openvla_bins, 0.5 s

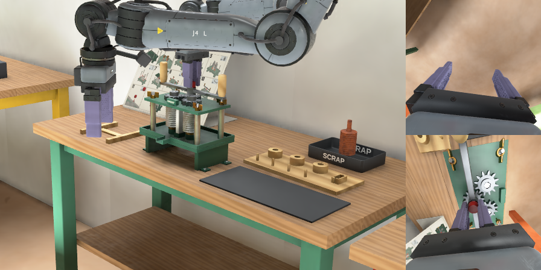R -33 -157 2013, -2 96 29, -68 20 -71, 23. L -205 -23 1350, -2 96 29, -9 29 -95, 94. Camera 673, 2 -96 -29

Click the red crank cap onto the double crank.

128 122 126 128 128 128 34 128 128 128 128 128 128 255
